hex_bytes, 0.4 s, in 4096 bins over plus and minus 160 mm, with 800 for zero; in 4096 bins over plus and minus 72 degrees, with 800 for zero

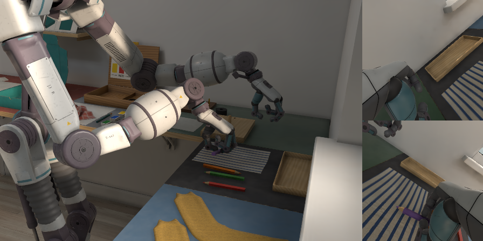R 157 577 1312, 0 100 0, 92 0 -38, 0, tips 24 43 133, 27 71 135, 9 55 81. L 359 506 1494, 0 100 1, -85 0 52, 14, tips 24 -34 133, 26 -83 135, 8 -54 93. Base. Camera 622, 1 33 94, 100 -3 0

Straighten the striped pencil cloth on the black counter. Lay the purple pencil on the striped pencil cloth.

B6BA5E824800800800FFA800800800800800800800800800800800800800800800E05800800800800800800800800800800800800
